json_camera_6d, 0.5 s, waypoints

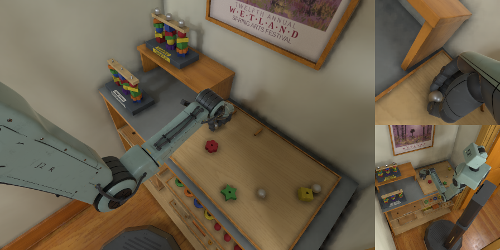R 116 -1 850, 0 65 76, 56 -63 54, 19, tips 19 36 148, 31 74 150, 8 74 149, -13 49 77. Base. Camera 678, 0 -64 -76
{"arm": {"position": [0.116, -0.001, 0.850], "rotation": [-0.832, -0.425, 0.358, 0.555, -0.634, 0.539], "gripper": 0.019, "thumb": [0.019, 0.036, 0.148], "index": [0.031, 0.074, 0.150], "middle": [0.008, 0.074, 0.149], "ring": [-0.013, 0.049, 0.077]}, "base": [0.000, 0.000, 0.000]}

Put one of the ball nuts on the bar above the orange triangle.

{"arm": {"position": [0.066, -0.018, 0.799], "rotation": [-0.909, -0.318, 0.270, 0.417, -0.695, 0.586], "gripper": 0.004, "thumb": [0.021, 0.048, 0.145], "index": [0.030, 0.067, 0.148], "middle": [0.008, 0.069, 0.147], "ring": [-0.013, 0.049, 0.071]}, "base": [0.000, 0.000, 0.000]}
